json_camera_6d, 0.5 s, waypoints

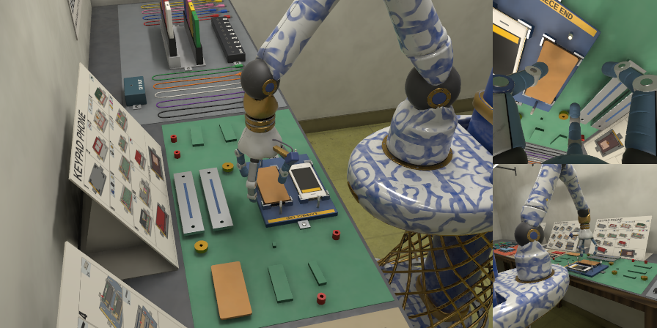R 30 38 1081, 2 78 62, -97 15 -16, 80, tips 0 -48 146, 42 24 147, -41 24 147. Base. Camera 768, -1 -79 -62
{"arm": {"position": [0.030, 0.038, 1.081], "rotation": [0.222, 0.606, -0.764, -0.975, 0.150, -0.164], "gripper": 0.080, "thumb": [0.000, -0.048, 0.146], "index": [0.042, 0.024, 0.147], "middle": [-0.041, 0.024, 0.147]}, "base": [0.000, 0.000, 0.000]}

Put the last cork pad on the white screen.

{"arm": {"position": [-0.024, 0.150, 0.940], "rotation": [0.205, 0.607, -0.768, -0.979, 0.139, -0.152], "gripper": 0.080, "thumb": [0.000, -0.048, 0.146], "index": [0.043, 0.024, 0.147], "middle": [-0.041, 0.024, 0.147]}, "base": [0.000, 0.000, 0.000]}
